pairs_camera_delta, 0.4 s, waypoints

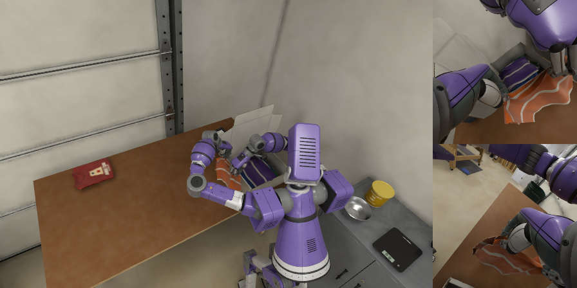R 120 168 1457, -8 71 70, -87 30 -40, 0, tips 16 43 122, 22 58 125, 4 57 124, -13 53 122. L 50 79 1540, -8 71 70, -87 30 -40, 0, tips 16 -49 121, 19 -58 125, 4 -51 123, -13 -51 121. Base. Camera 1390, 8 -71 -70

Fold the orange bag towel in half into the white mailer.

R: position x=+4 y=-1 z=+2 thumb thumb_x=+1 thumb_y=+14 thumb_z=-6 index index_x=-1 index_y=-13 index_z=-5 middle middle_x=+0 middle_y=-5 middle_z=-2 ring ring_x=+0 ring_y=+0 ring_z=+0 | L: position x=+4 y=-1 z=+2 thumb thumb_x=+4 thumb_y=-28 thumb_z=-17 index index_x=+1 index_y=+23 index_z=-10 middle middle_x=+1 middle_y=+5 middle_z=-3 ring ring_x=+0 ring_y=+0 ring_z=+0
